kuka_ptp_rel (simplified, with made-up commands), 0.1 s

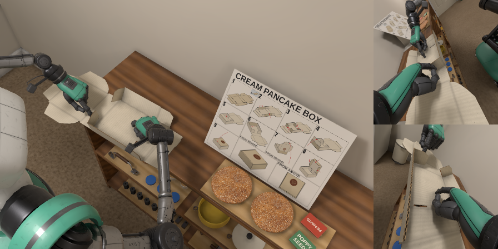R joints 44 25 -49 89 62 -54 -29, 519 13 760, 6 14 -99, 40 91 16, 0, tips 33 78 94, 29 110 121, 5 40 64, -10 38 59, -22 37 55. L joints 77 74 -88 101 115 -51 -65, 453 267 802, 2 0 -100, -24 97 0, 0, tips 33 -78 94, 29 -108 123, 5 -40 64, -10 -38 59, -22 -37 55. Torso joints 222. Base. Camera 13 -578 1948, 45 35 -82, 61 -79 0

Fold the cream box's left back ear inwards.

L: PTP_REL {A1 0.03, A2 -0.69, A3 -0.02, A4 0.52, A5 -0.96, A6 0.46, A7 1.47}
